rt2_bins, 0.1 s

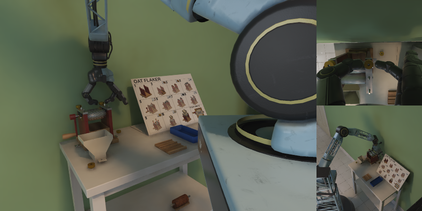R 574 -631 964, 12 -17 -98, -82 -58 -1, 30, tips 0 -28 157, 30 108 170, 0 25 160, -30 110 168. Base. Camera 216 295 1155, 9 -97 -22, -100 -9 -4

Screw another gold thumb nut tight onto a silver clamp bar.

0 128 128 129 129 127 142 205 128 130 128 128 129 127 128 128 128 128 131 125 128 128 128
